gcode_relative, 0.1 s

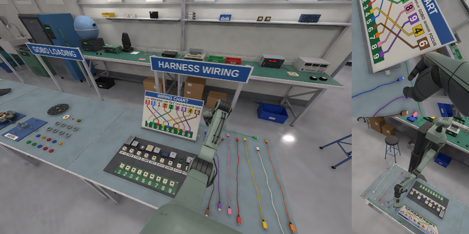R 64 -736 939, -22 -3 -97, 65 -75 -12, 11, tips 20 35 148, 20 78 150, 8 52 90, -13 48 80. Base. Head -68 42. Camera 61 -78 1579, 27 -69 -67, -93 -37 0

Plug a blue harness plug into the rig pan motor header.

G91 G1 X2.1 Y-2.5 Z-2.6 A-4.1 B0.5 C6.6 S10.7
